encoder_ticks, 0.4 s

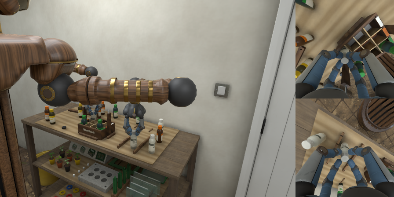R joints 70 93 -100 130 86 -80 -15, 516 -315 961, 0 0 -100, 26 97 0, 35, tips 0 -27 179, 28 0 179, 0 28 179, -27 0 179. L joints 35 94 -99 114 -91 80 -11, 599 71 971, 1 0 -100, 1 -100 0, 20, tips 0 19 177, 19 -1 177, -1 -20 178, -20 1 178. Torso joints 323. Base. Camera -371 -839 1497, 85 42 -30, 46 -89 5
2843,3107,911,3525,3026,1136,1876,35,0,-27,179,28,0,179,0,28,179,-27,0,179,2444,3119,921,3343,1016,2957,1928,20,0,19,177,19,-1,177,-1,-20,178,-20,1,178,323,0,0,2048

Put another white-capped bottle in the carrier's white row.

2843,3107,911,3525,3026,1136,1876,6,0,-16,178,16,0,179,0,15,178,-15,0,179,2444,3120,921,3344,1016,2958,1928,22,0,20,177,21,-1,178,-1,-22,178,-21,1,178,323,0,0,2048
